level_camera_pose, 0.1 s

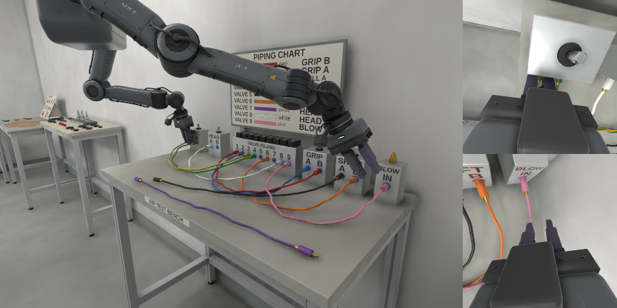R 330 225 640, 52 83 -20, 59 -52 -62, 26. L -219 287 1327, 17 97 17, 69 0 -72, 14. Base. Camera 344, -1 26 96, 100 3 0
R583556410552583480559448438026 L445572582517597517569500428014 B500500500

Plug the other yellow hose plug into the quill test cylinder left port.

R583556411552583480559448438026 L449570586520596520570500428000
